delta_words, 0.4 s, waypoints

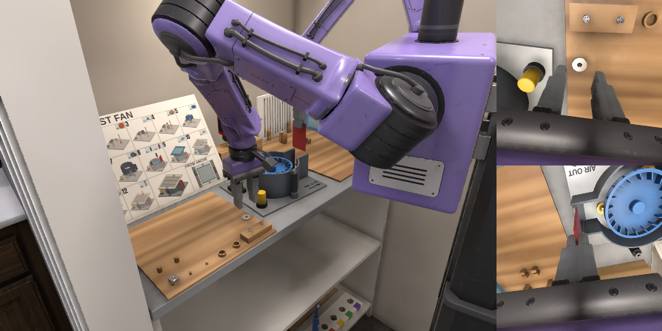R 142 338 975, 0 100 0, -80 0 -60, 2. L -29 454 732, 0 100 1, -84 0 -55, 35. Base. Camera 522, -2 44 90, 100 5 0

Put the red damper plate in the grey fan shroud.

R right 1 down 7 close 2 L right 0 B500500500
